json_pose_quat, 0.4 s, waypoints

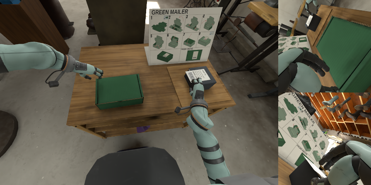R 455 -333 92, 70 -30 -65, 60 -25 76, 28, tips 13 19 104, 18 59 106, 3 60 105. L 536 143 121, 26 -4 -97, -2 100 -4, 32, tips 13 -17 104, 18 -62 105, 4 -62 105. Base. Head -8 46. Camera 202 -11 536, 48 -10 -87, -13 -99 4
{"right": {"position": [0.455, -0.333, 0.092], "rotation": [0.350, 0.757, 0.501, 0.231], "gripper": 0.028, "thumb": [0.013, 0.019, 0.104], "index": [0.018, 0.059, 0.106], "middle": [0.003, 0.060, 0.105]}, "left": {"position": [0.536, 0.143, 0.121], "rotation": [0.129, -0.014, 0.991, -0.020], "gripper": 0.032, "thumb": [0.013, -0.017, 0.104], "index": [0.018, -0.062, 0.105], "middle": [0.004, -0.062, 0.105]}, "base": [0.000, 0.000, 0.000], "head": [-0.139, 0.802]}

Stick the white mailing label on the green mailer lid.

{"right": {"position": [0.464, -0.336, 0.090], "rotation": [0.351, 0.757, 0.501, 0.231], "thumb": [0.013, 0.020, 0.104], "index": [0.018, 0.060, 0.105]}, "left": {"thumb": [0.013, -0.016, 0.104]}, "head": [-0.136, 0.801]}
